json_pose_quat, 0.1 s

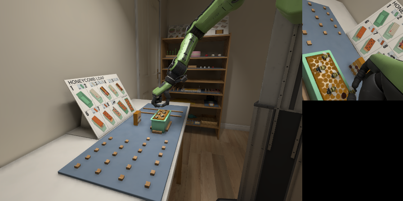R 232 -483 102, -11 -6 -99, 86 -50 -7, 5, tips 18 32 107, 18 60 108, 7 43 68, -10 41 61. Base. Camera 761 38 330, -64 -73 -25, -75 66 -1
{"arm": {"position": [0.232, -0.483, 0.102], "rotation": [0.004, -0.864, -0.500, 0.061], "gripper": 0.005, "thumb": [0.018, 0.032, 0.107], "index": [0.018, 0.060, 0.108], "middle": [0.007, 0.043, 0.068], "ring": [-0.010, 0.041, 0.061]}, "base": [0.000, 0.000, 0.000]}

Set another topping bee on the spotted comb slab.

{"arm": {"position": [0.231, -0.483, 0.100], "rotation": [0.003, -0.862, -0.503, 0.061], "gripper": 0.002, "thumb": [0.017, 0.033, 0.105], "index": [0.018, 0.057, 0.107]}, "base": [0.000, 0.000, -0.001]}
